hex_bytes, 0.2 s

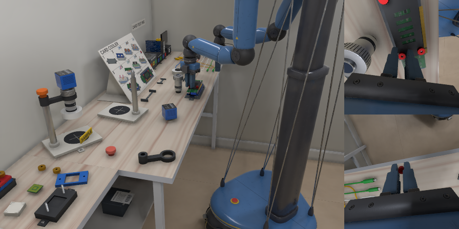R 263 589 1756, 0 100 0, -29 0 -96, 12. L 82 584 1491, 0 100 -1, 75 -1 -67, 19. Base. Camera 646, -1 45 89, 100 2 0

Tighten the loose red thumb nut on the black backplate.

800800800800800800FF880580A7F77FB8062A9CD4800800800
